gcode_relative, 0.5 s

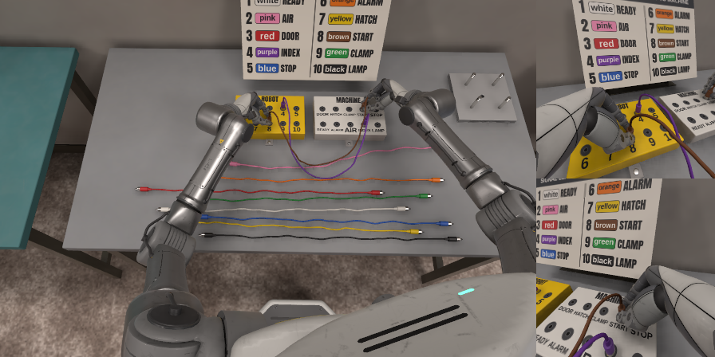R 782 -177 64, 0 59 -81, 100 0 0, 1, tips 16 38 134, 17 61 137, 7 49 68, -11 47 60. L 726 128 66, -1 -58 -82, -100 0 1, 1, tips 16 -38 134, 17 -61 136, 7 -49 68, -11 -46 60. Base. Camera 107 113 1040, 40 1 -92, 2 -100 0

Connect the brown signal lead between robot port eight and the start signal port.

T1 G91 G1 X0.0 Y0.0 Z0.0 A0.2 B-0.1 C0.0 S3.1
T1 M100 (thumb) -5.7 -27.7 10.6
T1 M100 (index) -5.1 28.8 11.8
T2 G91 G1 X-0.3 Y0.1 Z0.3 A0.0 B0.0 C0.0 S3.6
T2 M100 (thumb) -4.7 27.3 10.1
T2 M100 (index) -5.4 -26.2 11.7
